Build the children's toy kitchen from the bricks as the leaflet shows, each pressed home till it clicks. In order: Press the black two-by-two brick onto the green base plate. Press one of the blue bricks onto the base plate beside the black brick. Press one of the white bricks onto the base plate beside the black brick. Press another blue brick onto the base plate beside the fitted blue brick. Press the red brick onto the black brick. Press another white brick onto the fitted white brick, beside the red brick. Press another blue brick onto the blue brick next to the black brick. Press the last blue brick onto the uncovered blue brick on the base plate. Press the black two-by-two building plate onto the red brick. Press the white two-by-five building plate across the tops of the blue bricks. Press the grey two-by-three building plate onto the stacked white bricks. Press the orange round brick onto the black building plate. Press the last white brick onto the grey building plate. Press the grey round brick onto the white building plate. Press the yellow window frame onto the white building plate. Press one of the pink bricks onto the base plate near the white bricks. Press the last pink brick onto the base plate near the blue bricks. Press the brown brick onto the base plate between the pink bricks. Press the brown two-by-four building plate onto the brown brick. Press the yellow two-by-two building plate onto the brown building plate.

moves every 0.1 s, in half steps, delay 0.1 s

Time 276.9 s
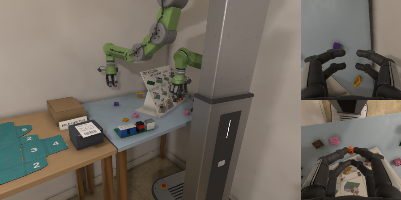C519 R543586503500600501416501446009t518488646i518513646m482505645r482495645e616535518 L434585557501600499458501591023t519519630i518480630m482481631r482519631e490520504

R448496399
R448496401
R441494404
R433494409
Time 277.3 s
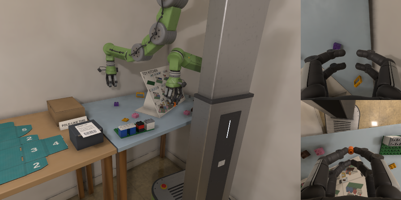C519 R532585482500600501416501446009t518488646i518513646m482505645r482495645e600535511 L434585557501600499458501591023t519519630i518480630m482481631r482519631e490520504

R426496416
R416496429
R406494441
R397492456
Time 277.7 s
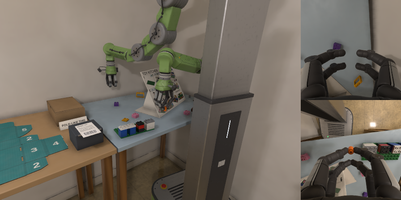C519 R518585467501600500416501446009t518488646i518513646m482505645r482495645e585531503 L434585557501600499458501591023t519519630i518480630m482481631r482519631e490520504

R396494468
R403506486
R417518500
R449534505
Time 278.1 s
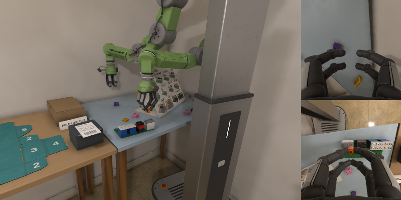C519 R497585460501600500416501446009t518488646i518513646m482505645r482495645e565520494 L434585557501600499458501591023t519519630i518480630m482481631r482519631e490520504

R479544505
R495540503
R500526500
R502512498
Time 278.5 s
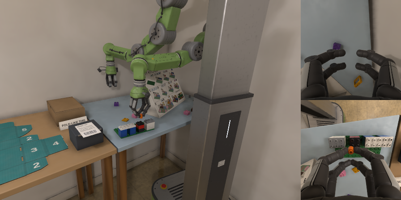C519 R490595461501600500416501446009t518488646i518513646m482505645r482495645e558514492 L434585557501600499458501591023t519519630i518480630m482481631r482519631e491520504

R502504498
hold
hold
hold
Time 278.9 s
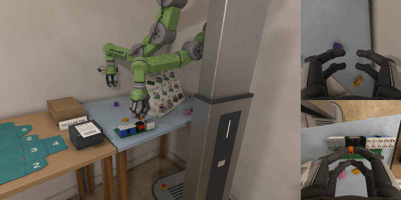C519 R489596461500600500416500446009t518488646i518513646m482505645r482495645e558514492 L434585557501600499458501591023t519519630i518480630m482481631r482519631e490520504

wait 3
R504498501
hold
hold
R504498501
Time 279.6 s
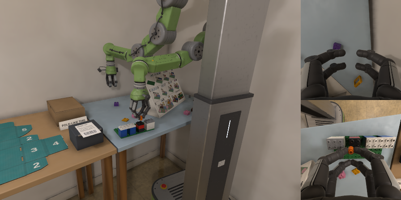C519 R489596461500600500416500446009t518488646i518513646m482505645r482495645e558515492 L434585557501600499458501591023t519519630i518480630m482481631r482519631e490520504

hold
hold
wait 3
R501500494
R499500490
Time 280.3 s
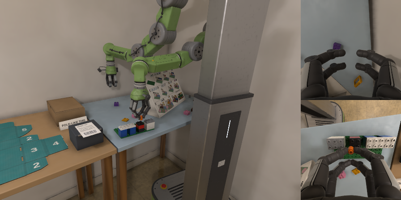C519 R490596461500600500416500446009t518488646i518513646m482505645r482495645e558515492 L434585557501600499458501591023t519519630i518480630m482481631r482519631e490520504

R499500492
R501502496
R502504498
R504506501
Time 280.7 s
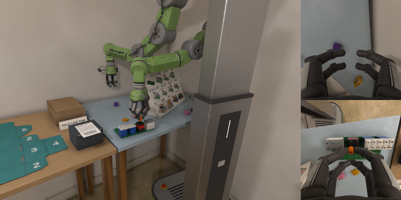C519 R489596460500600500416500446009t518488646i518513646m482505645r482495645e557513491 L434585557501600499458501591023t519519630i518480630m482481631r482519631e490520504

hold
hold
R502500500
R502500498
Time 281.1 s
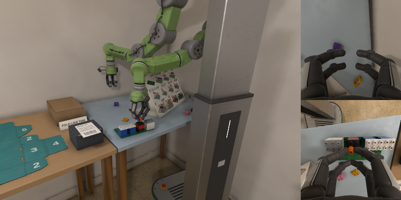C519 R489597460500600500416500446009t518488646i518513646m482505645r482495645e556513491 L434585557501600499458501591023t519519630i518480630m482481631r482519631e490520504

hold
R505500497
R506500499
R506500503
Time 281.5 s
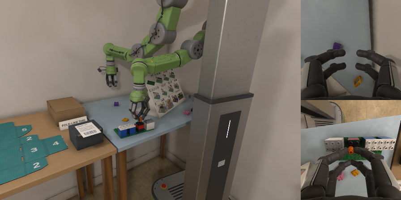C519 R489597460500600500416500446009t518488646i518513646m482505645r482495645e557513491 L434585557501600499458501591023t519519630i518480630m482481631r482519631e490520504

R504500503
R502500500
hold
hold
